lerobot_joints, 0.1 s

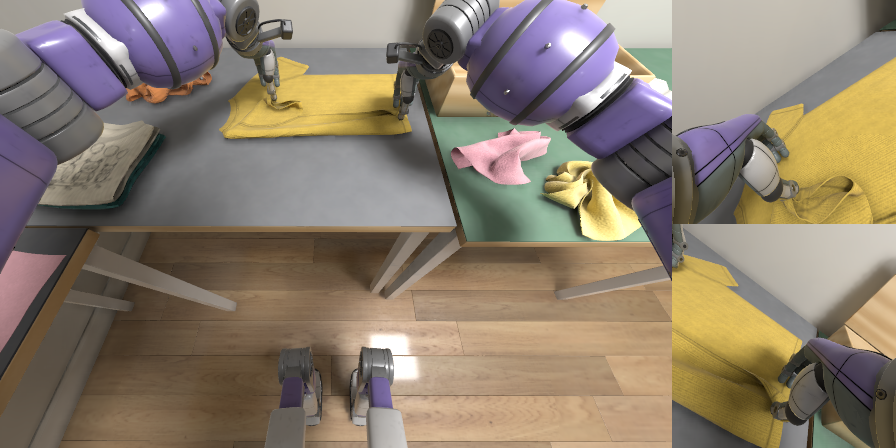R joints 106 36 -69 86 -133 73 -132, 673 -150 27, 0 0 -100, 100 0 0, 29, tips 15 25 124, 21 69 126, 4 69 125, -12 70 122. L joints 118 26 -84 61 56 -60 47, 747 154 29, 3 0 -100, -100 -7 -3, 36, tips 15 -21 124, 21 -72 125, 4 -72 125, -13 -72 122. Torso joints 279. Base. Head 0 62. Camera 188 0 361, 47 0 -88, 0 -100 0
{"right_j1.pos": 106.5, "right_j2.pos": 35.5, "right_j3.pos": -68.8, "right_j4.pos": 85.6, "right_j5.pos": -133.2, "right_j6.pos": 72.7, "right_j7.pos": -132.0, "right_grip.pos": 31, "right_thumb_x.pos": 15.0, "right_thumb_y.pos": 24.8, "right_thumb_z.pos": 123.8, "right_index_x.pos": 21.0, "right_index_y.pos": 69.2, "right_index_z.pos": 125.9, "right_middle_x.pos": 4.2, "right_middle_y.pos": 69.2, "right_middle_z.pos": 124.9, "right_ring_x.pos": -12.4, "right_ring_y.pos": 70.2, "right_ring_z.pos": 121.6, "left_j1.pos": 118.0, "left_j2.pos": 25.6, "left_j3.pos": -84.3, "left_j4.pos": 60.6, "left_j5.pos": 56.0, "left_j6.pos": -59.8, "left_j7.pos": 46.6, "left_grip.pos": 37, "left_thumb_x.pos": 15.0, "left_thumb_y.pos": -21.1, "left_thumb_z.pos": 124.5, "left_index_x.pos": 20.8, "left_index_y.pos": -72.1, "left_index_z.pos": 125.1, "left_middle_x.pos": 3.7, "left_middle_y.pos": -72.1, "left_middle_z.pos": 125.0, "left_ring_x.pos": -12.6, "left_ring_y.pos": -72.3, "left_ring_z.pos": 122.0, "t1.pos": 278.9, "forward.pos": 0.0, "left.pos": 0.0, "turn_left.pos": 0.0, "pan.pos": 0.0, "tilt.pos": 62.0}

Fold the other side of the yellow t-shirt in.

{"right_j1.pos": 106.6, "right_j2.pos": 33.6, "right_j3.pos": -69.0, "right_j4.pos": 81.1, "right_j5.pos": -135.4, "right_j6.pos": 68.7, "right_j7.pos": -133.1, "right_grip.pos": 31, "right_thumb_x.pos": 15.2, "right_thumb_y.pos": 24.5, "right_thumb_z.pos": 123.8, "right_index_x.pos": 21.0, "right_index_y.pos": 69.3, "right_index_z.pos": 125.0, "right_middle_x.pos": 4.2, "right_middle_y.pos": 69.1, "right_middle_z.pos": 124.9, "right_ring_x.pos": -12.4, "right_ring_y.pos": 70.3, "right_ring_z.pos": 121.6, "left_j1.pos": 117.9, "left_j2.pos": 24.6, "left_j3.pos": -85.7, "left_j4.pos": 57.3, "left_j5.pos": 55.4, "left_j6.pos": -53.4, "left_j7.pos": 44.3, "left_grip.pos": 38, "left_thumb_x.pos": 14.9, "left_thumb_y.pos": -20.7, "left_thumb_z.pos": 124.3, "left_index_x.pos": 20.9, "left_index_y.pos": -72.2, "left_index_z.pos": 125.1, "left_middle_x.pos": 3.7, "left_middle_y.pos": -72.2, "left_middle_z.pos": 124.9, "left_ring_x.pos": -12.3, "left_ring_y.pos": -72.2, "left_ring_z.pos": 122.0, "t1.pos": 280.1, "forward.pos": 0.1, "left.pos": 0.0, "turn_left.pos": 0.0, "pan.pos": 0.0, "tilt.pos": 62.0}
